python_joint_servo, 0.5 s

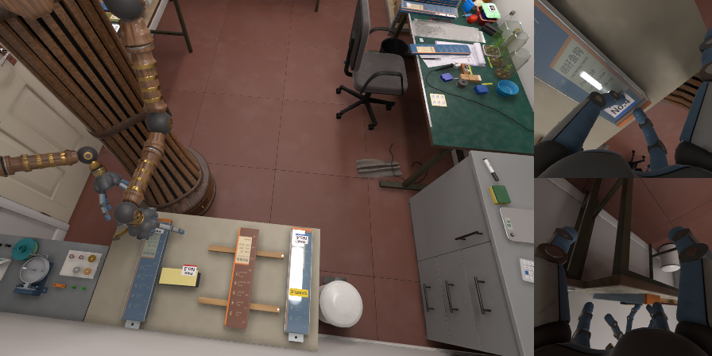R joints -87 -53 5 117 -41 -69 53, 311 -232 -6, 67 -4 -74, 51 75 42, 195, tips 0 -110 179, 110 0 179, 0 109 179, -110 0 179. L joints -31 23 -12 75 8 -100 91, 544 -158 53, -7 -1 -100, -67 -74 6, 195, tips 0 147 156, 6 -1 176, 0 -140 160, -42 0 179. Torso joints 543. Base. Camera 1106 82 1262, -35 26 -90, 59 81 0
right.servo_j([-1.521, -0.917, 0.092, 2.048, -0.724, -1.205, 0.932])
right.gripper.move(0.195)
right.move_thumb(0.000, -0.110, 0.179)
right.move_index(0.110, 0.000, 0.179)
right.move_middle(0.000, 0.109, 0.179)
right.move_ring(-0.110, 0.000, 0.179)
left.servo_j([-0.535, 0.393, -0.216, 1.317, 0.142, -1.742, 1.588])
left.gripper.move(0.195)
left.move_thumb(0.000, 0.147, 0.156)
left.move_index(0.006, -0.001, 0.176)
left.move_middle(0.000, -0.140, 0.160)
left.move_ring(-0.042, 0.000, 0.179)
torso.move(0.543)
base.move(0.000, 0.000, 0.000)

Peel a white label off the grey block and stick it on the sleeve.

right.servo_j([-1.522, -0.917, 0.093, 2.047, -0.723, -1.204, 0.932])
right.move_index(0.109, 0.000, 0.179)
right.move_middle(0.000, 0.110, 0.179)
right.move_ring(-0.109, 0.000, 0.179)
left.servo_j([-0.521, 0.322, -0.215, 1.416, 0.132, -1.771, 1.579])
left.move_index(0.010, 0.001, 0.179)
